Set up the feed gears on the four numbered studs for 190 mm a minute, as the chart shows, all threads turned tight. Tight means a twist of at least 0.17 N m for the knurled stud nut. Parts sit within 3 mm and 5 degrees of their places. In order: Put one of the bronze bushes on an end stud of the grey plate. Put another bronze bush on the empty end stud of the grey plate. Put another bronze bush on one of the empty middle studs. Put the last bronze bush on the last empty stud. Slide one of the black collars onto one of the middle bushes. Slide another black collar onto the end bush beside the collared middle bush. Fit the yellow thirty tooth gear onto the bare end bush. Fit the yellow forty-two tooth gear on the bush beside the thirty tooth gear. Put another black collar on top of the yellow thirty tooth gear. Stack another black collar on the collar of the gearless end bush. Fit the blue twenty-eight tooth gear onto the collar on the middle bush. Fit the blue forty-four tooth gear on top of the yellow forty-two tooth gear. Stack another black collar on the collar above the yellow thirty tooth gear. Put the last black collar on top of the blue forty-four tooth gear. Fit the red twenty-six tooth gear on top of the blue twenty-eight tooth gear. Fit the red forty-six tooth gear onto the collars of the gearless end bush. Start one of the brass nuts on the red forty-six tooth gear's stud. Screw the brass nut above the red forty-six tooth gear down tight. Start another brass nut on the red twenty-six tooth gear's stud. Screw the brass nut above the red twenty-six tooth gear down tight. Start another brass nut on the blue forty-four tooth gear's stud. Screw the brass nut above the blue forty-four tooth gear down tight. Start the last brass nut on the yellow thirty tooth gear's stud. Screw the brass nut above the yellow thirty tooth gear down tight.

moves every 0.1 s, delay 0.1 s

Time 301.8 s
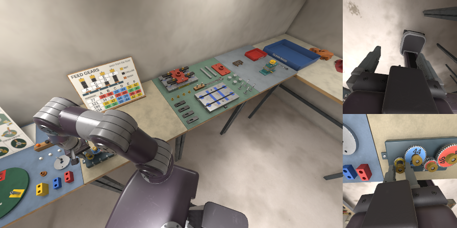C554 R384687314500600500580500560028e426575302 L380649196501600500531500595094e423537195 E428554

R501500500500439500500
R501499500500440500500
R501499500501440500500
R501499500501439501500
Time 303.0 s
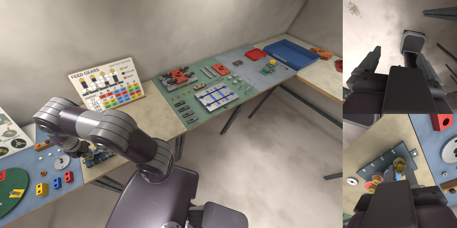C554 R384687314500600500401500485028e425575302 L380649196501600500531500595094e423537195 E428554

R501499500500532500500
R501499500500556500500
R501499500500561500500
R501498500500561500500
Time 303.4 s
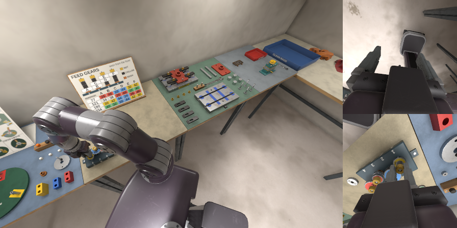C554 R384687314500600500400500497022e425575302 L380649196501600500531500595094e423537195 E428554

R501498500500561500500e503502499 Le499501500
R501497500500561500500
R501496500500561500500
R501496500500561500500
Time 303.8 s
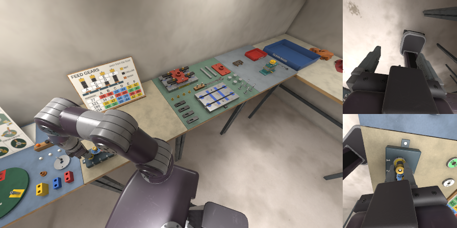C554 R384687314500600500434500575022e426576301 L380649196501600500531500595094e423536195 E428554

R501496500500561500500
R501496500500560500500
R501495500500560500500
R501495500500561500500
